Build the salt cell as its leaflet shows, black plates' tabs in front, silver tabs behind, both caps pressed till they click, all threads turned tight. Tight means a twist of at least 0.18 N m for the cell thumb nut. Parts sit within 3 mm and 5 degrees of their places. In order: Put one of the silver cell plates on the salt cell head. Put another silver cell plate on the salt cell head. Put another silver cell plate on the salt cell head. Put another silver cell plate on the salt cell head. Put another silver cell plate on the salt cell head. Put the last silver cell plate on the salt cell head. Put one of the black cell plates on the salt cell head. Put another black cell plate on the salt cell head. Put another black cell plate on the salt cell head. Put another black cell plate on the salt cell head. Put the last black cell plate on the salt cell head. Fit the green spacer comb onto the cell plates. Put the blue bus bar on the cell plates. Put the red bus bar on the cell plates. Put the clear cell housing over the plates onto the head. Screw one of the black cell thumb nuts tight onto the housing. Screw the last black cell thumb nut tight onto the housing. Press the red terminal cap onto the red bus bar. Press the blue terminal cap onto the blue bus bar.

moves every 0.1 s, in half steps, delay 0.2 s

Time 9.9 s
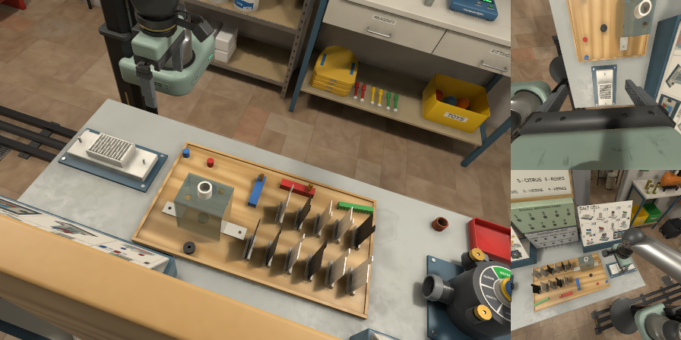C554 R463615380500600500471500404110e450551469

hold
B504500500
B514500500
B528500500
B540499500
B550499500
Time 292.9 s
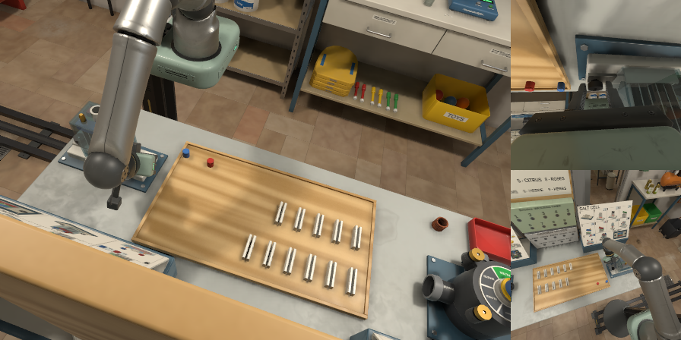C554 R444675377504573568400500506036e459577407

R494500497500396500500
R495498495500392502500
R495500493500390502500
R499500494500390500500e537440556
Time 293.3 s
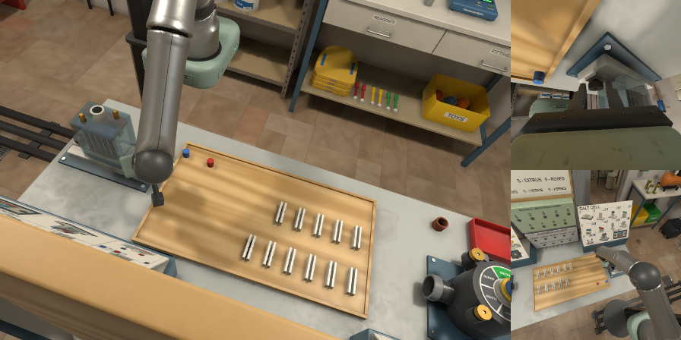C554 R443675377464573557416500446036e470571411

R499498494500392500500
R499498492498394500500
R503500492498404500500
R503500494500418500500e528466546
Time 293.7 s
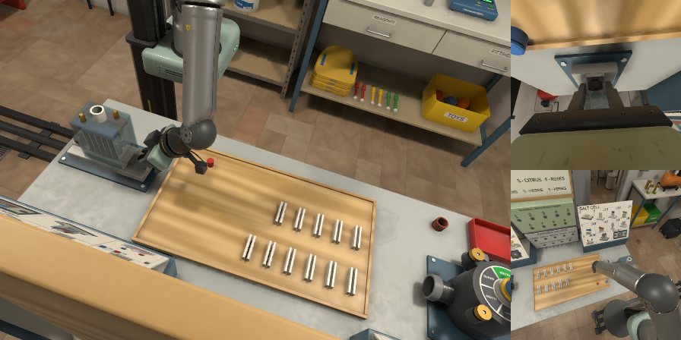C554 R442675376433573511483500401036e479558422

R503500496500430500500e535478539
R504500501500444500500
R504500503500462500500
R500500498500482500500
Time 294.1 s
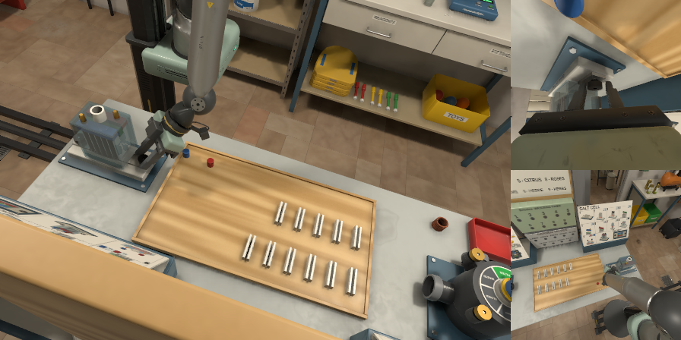C554 R442675374440573468547500412036e486551433

R500500498500494500500
hold
hold
R500500500500500500464
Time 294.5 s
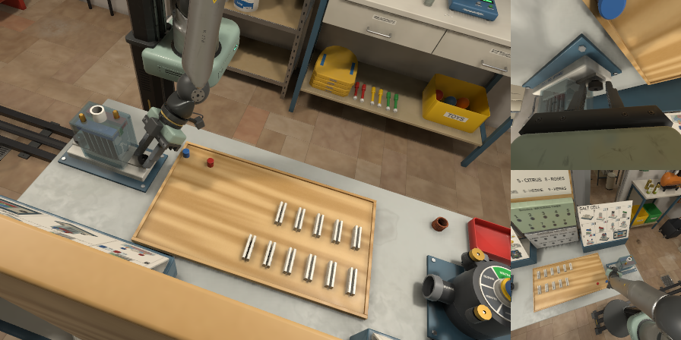C554 R443675374447573458562500421036e485549435

hold
hold
hold
R500500500500506500500
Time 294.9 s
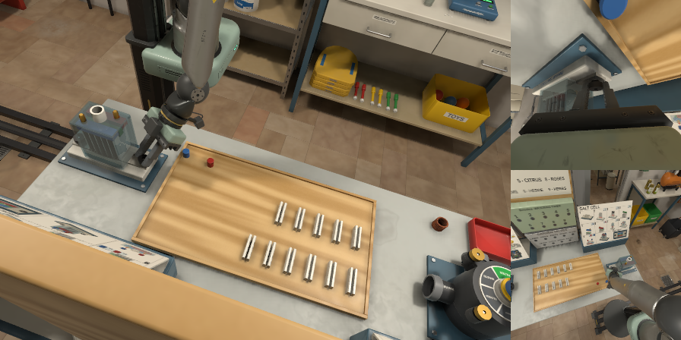C554 R443675374447573458562500422025e485549435

R498500500500518500500
R498498500500534502500e512512488
R498498500498552502500e488514474
R498498502498562502500
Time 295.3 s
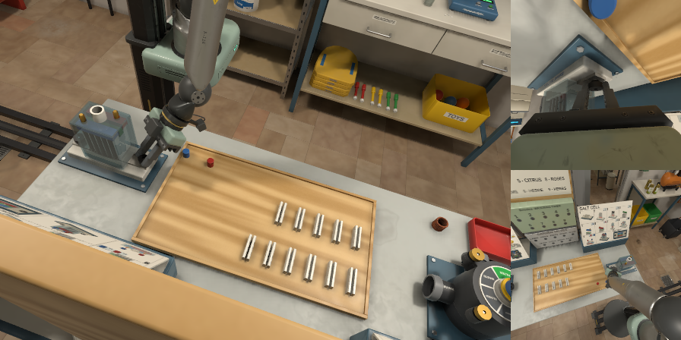C554 R443675375443573463554500416025e486550434

R498498502498574502500e482530459
R499500504498586500500
R499500504498590500500
R501500504498590502500
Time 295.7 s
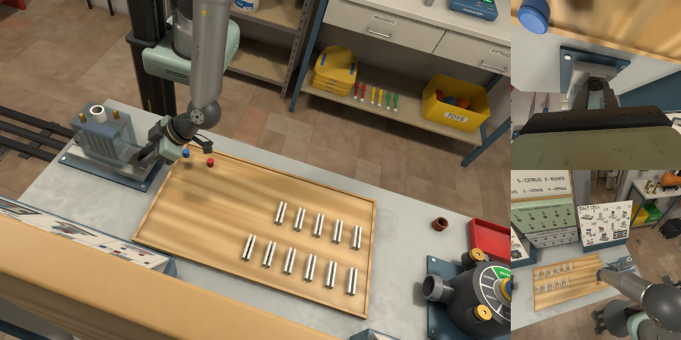C554 R443675375432573498504500400025e483554427

R501500504498592502500
R501500504500592502500
R503500505500592502500
R503500505500592502500e446542466
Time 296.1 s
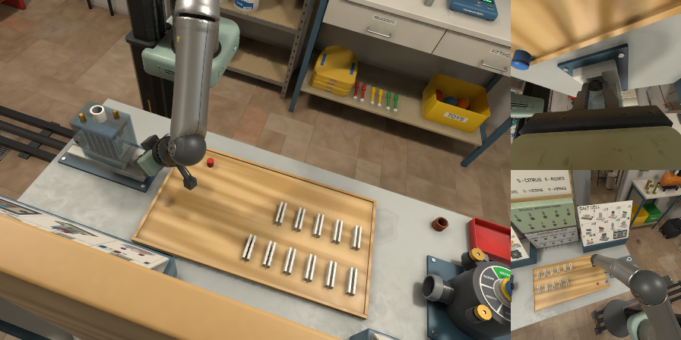C554 R443675376447573543438501422025e478565416

R503500505500590502500
R504500503500586502500
R504500503500570502500
R504500503500548502500
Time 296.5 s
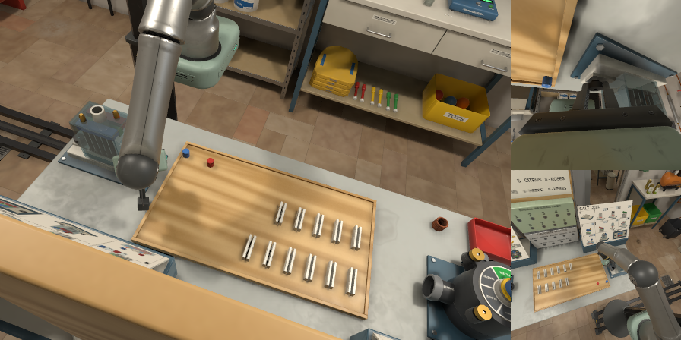C554 R444675377487573567402500480025e467575408

R502500502500526502500
hold
hold
R500500500500500500500
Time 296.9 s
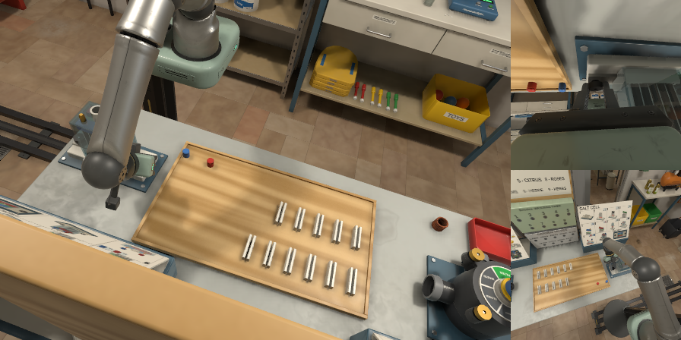C554 R444675377509573567401500512025e460577407

hold
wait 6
R500500500500500500511
hold
hold
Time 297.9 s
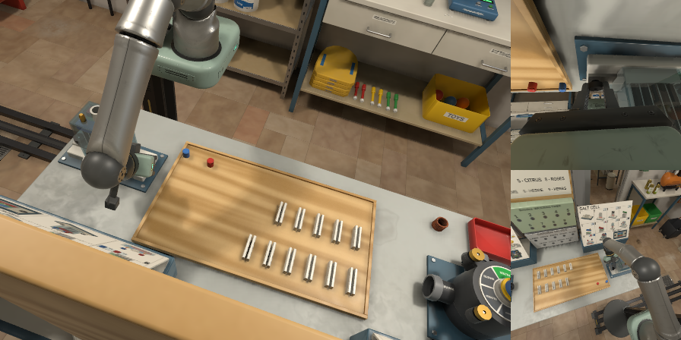C554 R444675377509573567401501512025e460577407

hold
hold
R500500502500486502500
R498500502500466502500
R498500502500438500500
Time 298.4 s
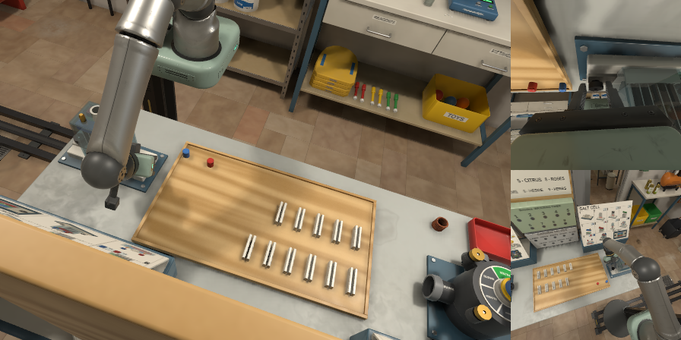C554 R444675377508573567401500511036e460577407

R496500499500412500500
R496498499500398502500
R494498497500392502500
R495498495500390500500
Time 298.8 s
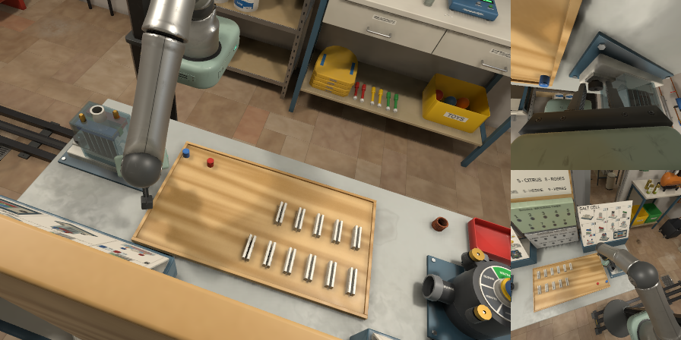C554 R443675377472574562409500459036e468574408

R497498494500392500500e541440554
R499498492500392502500
R499500492500392502500
R501500494500402500500
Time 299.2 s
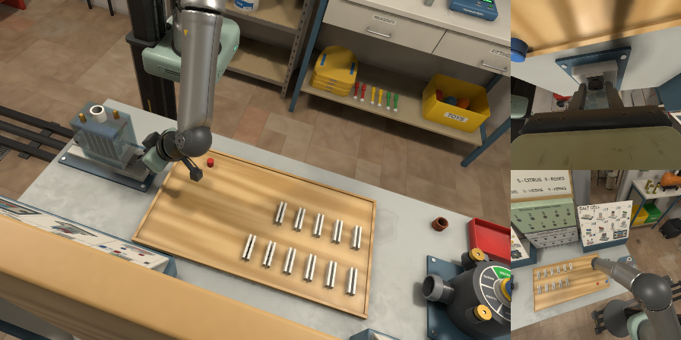C554 R442675376435573521469500405036e480562418

R503500494500416500500
R505500495500426500500e538478544
R504500499500440498500
R504500503500456498500
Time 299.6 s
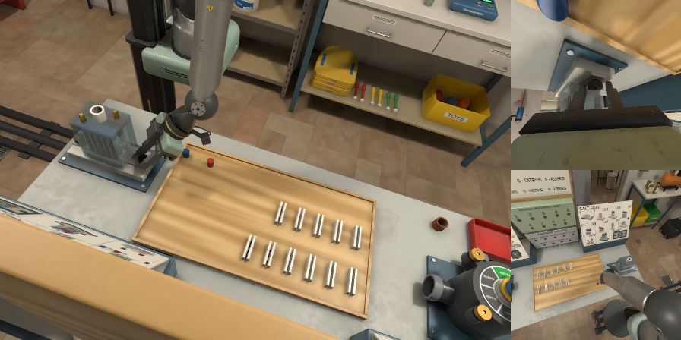C554 R442675374437573474538500408036e486552430

R500500500500476500500
hold
hold
hold
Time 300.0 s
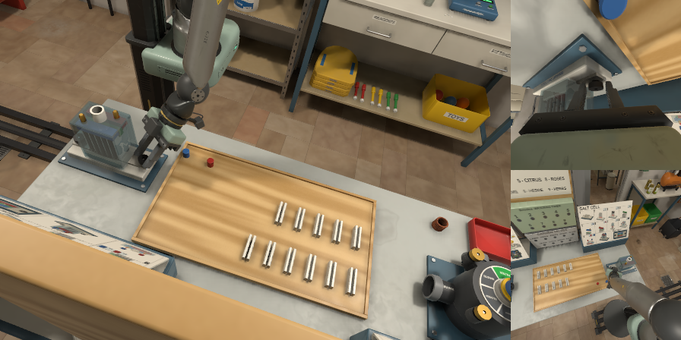C554 R443675374447573458562500422036e489550435

R498500500500500500464
hold
hold
hold
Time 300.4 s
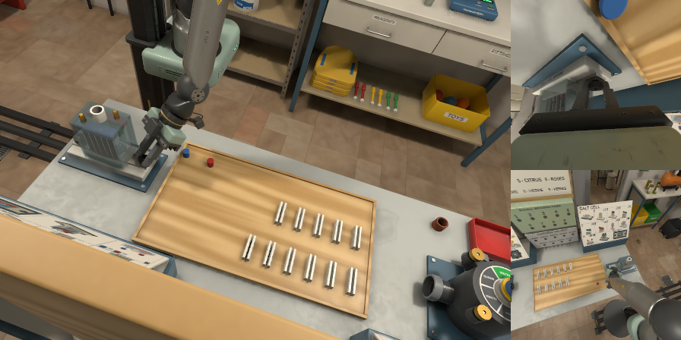C554 R443675374447573458562500422025e488550435

R500500500500502500500
R498500500500514500500
R498498500500530500500
R498498500498546502500e501512482
R498498500498556502500e474512470
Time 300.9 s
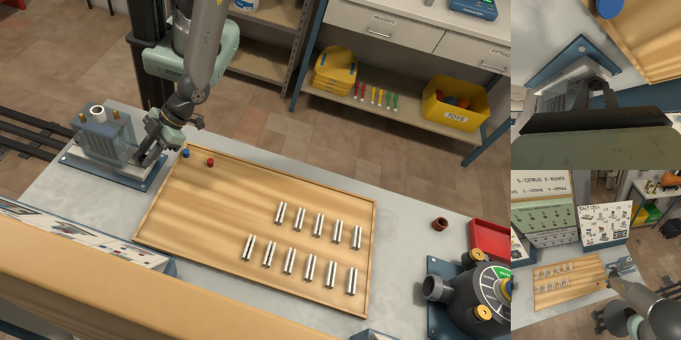C554 R443675374445573460558500419025e490550435

R498498502498564500500
R497498504498576500500
R499500504498588502500
R501500504498592502500
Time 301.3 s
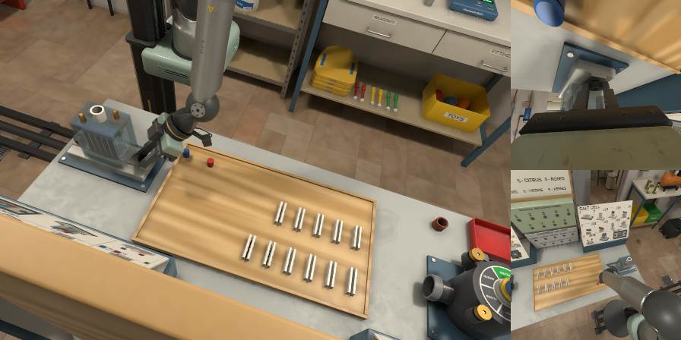C554 R443675375433573487520500402025e487554429

R501500504498592502500
R501500504498592502500e461550450
R503500505500592502500
R503500505500592502500
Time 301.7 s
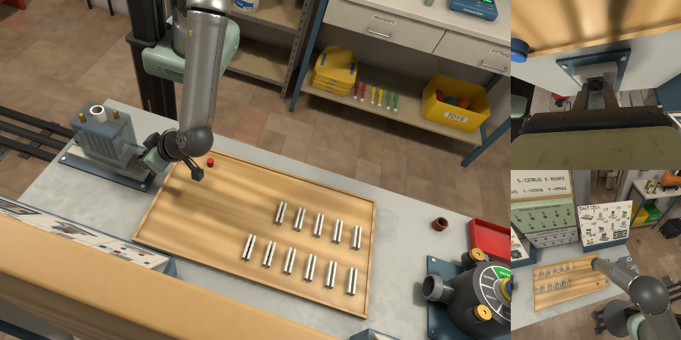C554 R443675376440573532453501412025e482564417

R503500505500592502500
R506500503500590502500
R504500503500580502500
R504500501500560502500
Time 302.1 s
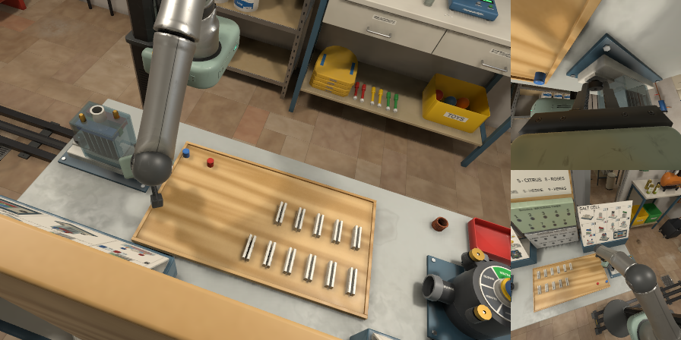C554 R444675377476573564407501464025e471574408

R502500500500536502500
R502500500500518502500
hold
hold
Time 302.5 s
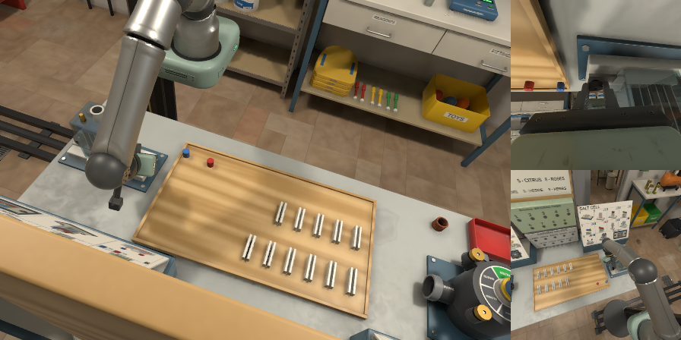C554 R444675377507573568400500510025e463578406

R500500500500500502511
hold
hold
hold
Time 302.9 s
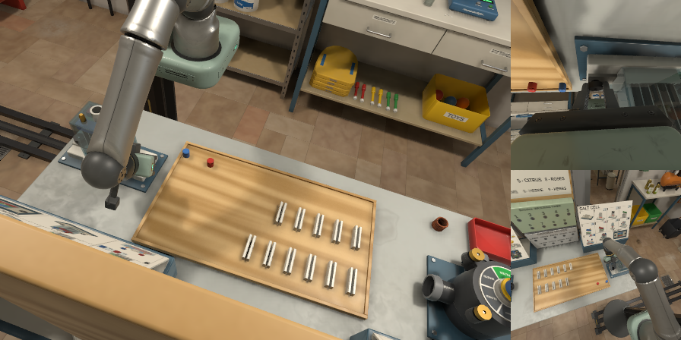C554 R444675377509573567401501512033e462578406

R500500502502494500500
R500500502500478500500
R498500500500456500500
R496500501500428500500
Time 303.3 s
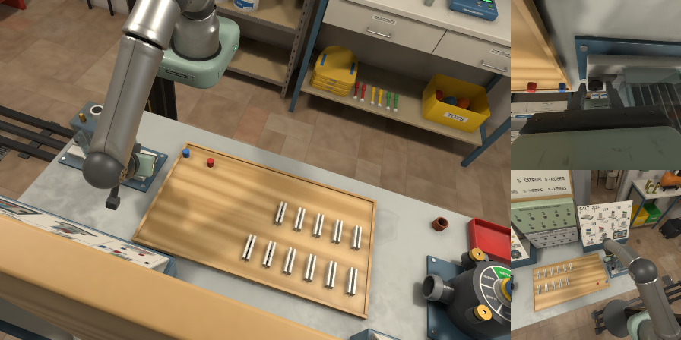C554 R444675377507573568401500510036e463578406

R494500499500406500500
R494498497500396502500
R495498495500392502500e554444546
R497498495500390500500
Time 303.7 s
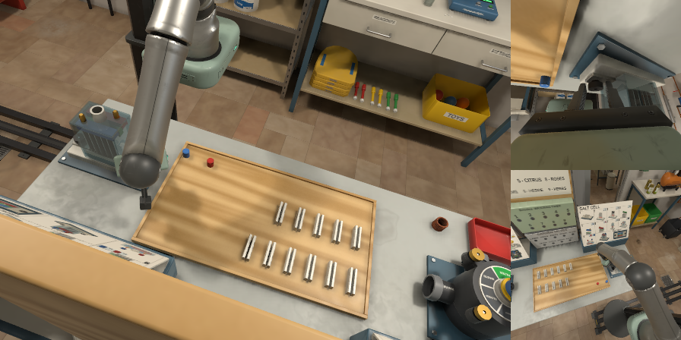C554 R443675377473573563408500460036e472574409

R497498494500390500500
R497498492498390502500
R499498492498396500500
R503498494500412500500
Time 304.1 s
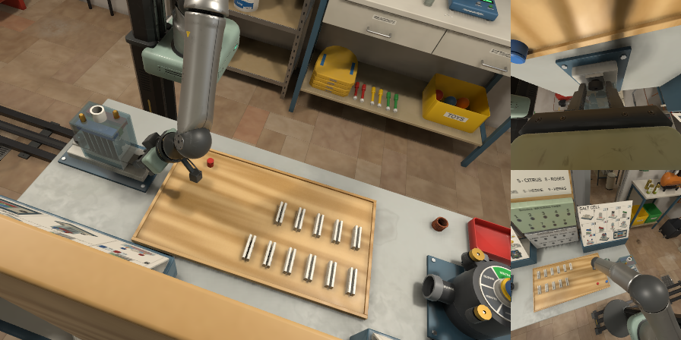C554 R442675376436573523467500406036e483562420

R503500496500426500500e548478545
R505502497500434500500e561490539
R506498501500446500500
R502500502500460500500
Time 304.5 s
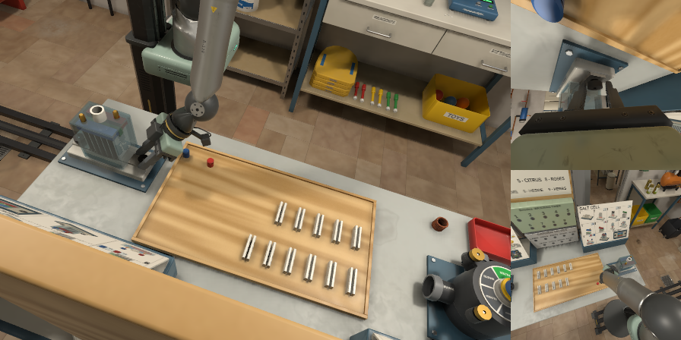C554 R442675374436573476535500406036e492553432

R500500500500480500500
R500500498500494500500
hold
hold
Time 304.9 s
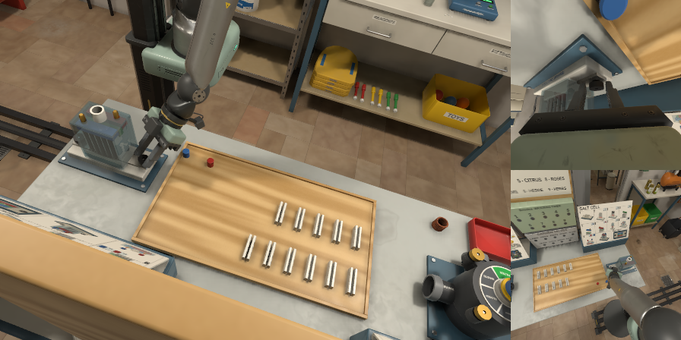C554 R443675375446573458561500421036e495551435

hold
R500500498500500500464
hold
hold
